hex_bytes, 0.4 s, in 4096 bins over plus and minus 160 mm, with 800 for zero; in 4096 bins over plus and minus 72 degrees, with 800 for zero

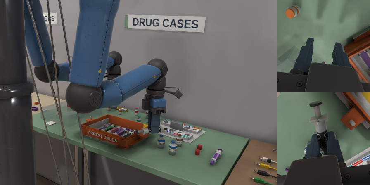R 73 364 946, 1 100 -1, -35 1 94, 17. L -105 375 1273, 1 100 0, 17 -1 -98, 38. Base. Camera 449, 1 23 97, 100 -5 0

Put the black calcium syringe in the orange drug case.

A35CF788B7FF8044F3E2290C30680A7FC7F9B15989800800800
